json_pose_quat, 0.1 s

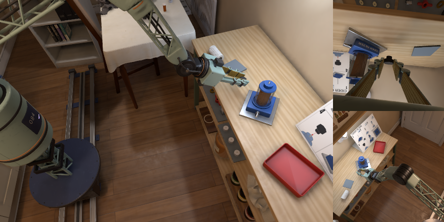R 1158 -59 97, 83 1 -55, 2 100 3, 36. Camera 728 -718 887, 4 59 -81, 97 -21 -11
{"arm": {"position": [1.158, -0.059, 0.097], "rotation": [0.473, 0.015, 0.881, 0.011], "gripper": 0.036}}

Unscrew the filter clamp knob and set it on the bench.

{"arm": {"position": [1.155, -0.052, 0.065], "rotation": [0.468, 0.022, 0.883, -0.005], "gripper": 0.001}}
